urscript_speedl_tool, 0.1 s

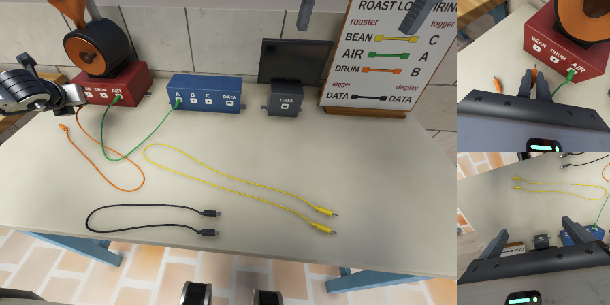R 148 67 257, 0 100 0, -100 0 10, 110. L -455 339 484, -24 65 72, 95 0 31, 11. Base. Head 5 50. Camera 414, 0 77 64, 100 0 0

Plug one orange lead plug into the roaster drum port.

speedl(in_tool([0.000, 0.000, 0.000, 0.00, 0.00, 0.00]), a=5) # right
rq_move(0) # right
speedl(in_tool([0.010, 0.045, 0.012, -0.51, 0.01, 0.43]), a=5) # left
rq_move(255) # left
set_base([0.000, 0.000, 0.00])
set_head([0.00, 0.00])
